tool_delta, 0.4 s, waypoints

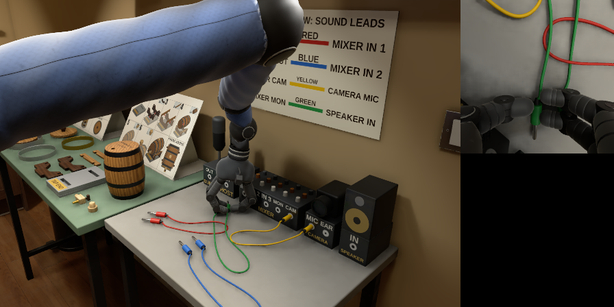R -9 588 997, -16 99 0, -99 -16 -4, 7, tips 0 -16 158, 15 13 160, -15 14 160. Camera 595, 0 37 93, 100 0 0

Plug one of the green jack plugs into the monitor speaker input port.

R500504479500500500493t500503499i500497499m500496499
